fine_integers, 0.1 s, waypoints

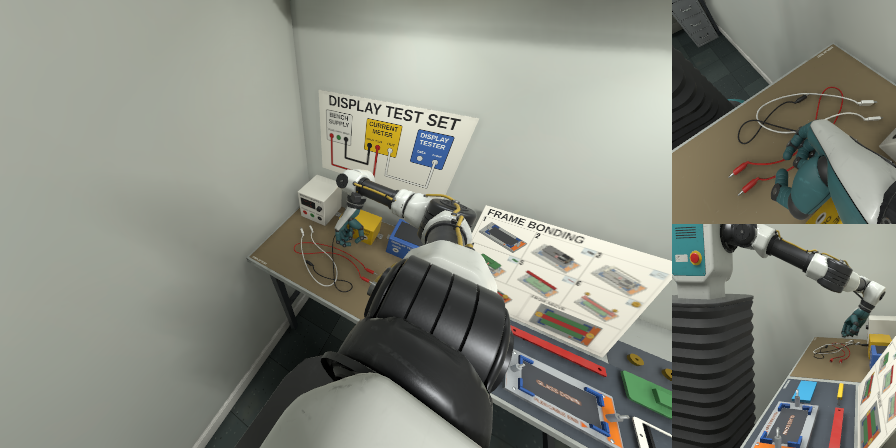R 265 -511 90, -61 16 -77, 70 56 -44, 5, tips 18 32 106, 18 61 108, 6 43 74, -10 40 66, -21 39 60. Base. Head -55 46. Camera 36 -73 706, 40 -57 -72, -82 -57 0
26482,-51100,8967,-12114,-21534,2238,507,1764,3233,10613,1822,6147,10765,624,4332,7409,-978,4028,6595,-2129,3899,5958,0,0,0,-9621,8008

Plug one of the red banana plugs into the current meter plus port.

23836,-50319,7340,-6329,-25820,813,522,1776,3248,10616,1827,6100,10765,634,4377,7388,-983,4029,6510,-2162,3907,5949,-32,-63,7,-9538,7993
